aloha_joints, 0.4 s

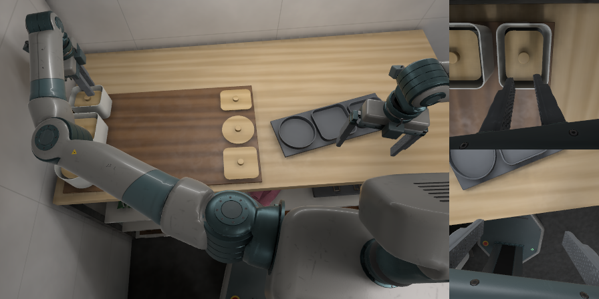R joints 99 24 -76 133 -72 97 -69, 382 -59 224, 0 0 -100, 0 -100 0, 128. L joints 71 79 -56 57 79 -100 90, 470 826 136, 0 0 -100, 91 41 0, 31. Torso joints 698. Base. Camera -28 209 922, 42 13 -90, 22 -97 -4
[1.232, 1.386, -0.986, 0.993, 1.378, -1.738, 1.564, 0.24, 1.719, 0.414, -1.324, 2.318, -1.261, 1.699, -1.200, 1.00, 0.698, 0.000, 0.000, 0.000]

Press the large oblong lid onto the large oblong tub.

[1.186, 1.410, -1.011, 1.377, 1.476, -1.727, 1.671, 0.24, 1.721, 0.413, -1.322, 2.317, -1.259, 1.700, -1.201, 1.00, 0.697, 0.000, 0.000, 0.000]
